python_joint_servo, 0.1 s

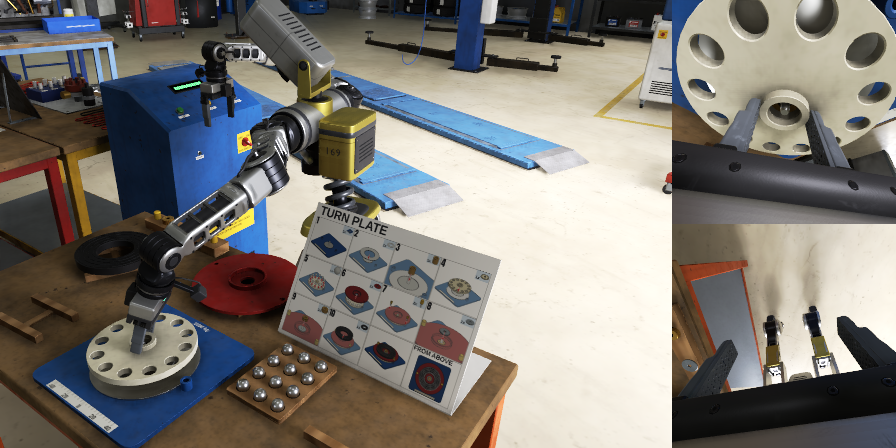R joints 112 17 -87 92 -69 98 -103, 403 -19 257, 0 0 -100, 0 -100 0, 110. L joints 78 126 -105 52 -54 66 -60, -3 778 74, 28 12 -95, -38 92 0, 51. Torso joints 416. Base. Camera -758 1421 793, 41 -80 -45, -89 -46 1
right.servo_j([1.946, 0.302, -1.520, 1.605, -1.204, 1.715, -1.802])
right.gripper.move(0.110)
left.servo_j([1.369, 2.193, -1.825, 0.905, -0.934, 1.153, -1.050])
left.gripper.move(0.051)
torso.move(0.416)
base.move(0.000, 0.000, 0.000)

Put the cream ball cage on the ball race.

right.servo_j([1.946, 0.304, -1.520, 1.607, -1.204, 1.714, -1.802])
left.servo_j([1.381, 2.191, -1.841, 0.904, -0.934, 1.143, -1.054])
left.gripper.move(0.041)
